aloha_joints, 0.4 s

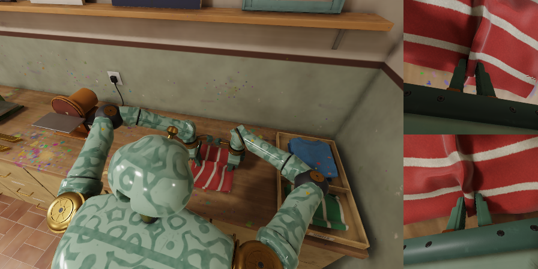R joints 101 33 -89 95 -120 101 -65, 542 -125 15, 0 11 -99, 100 8 1, 18. L joints 125 17 -122 94 133 -59 -6, 530 23 17, 2 -25 -97, -100 -8 0, 18. Torso joints 218. Base. Camera -17 -161 738, 70 22 -68, 28 -96 -1
[2.182, 0.290, -2.132, 1.637, 2.320, -1.037, -0.109, 0.17, 1.767, 0.580, -1.555, 1.659, -2.099, 1.770, -1.127, 0.17, 0.218, 0.000, 0.000, 0.000]

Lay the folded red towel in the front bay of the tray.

[2.177, 0.289, -2.130, 1.631, 2.327, -1.043, -0.113, 0.10, 1.763, 0.581, -1.557, 1.664, -2.107, 1.763, -1.119, 0.10, 0.218, 0.000, 0.000, 0.000]
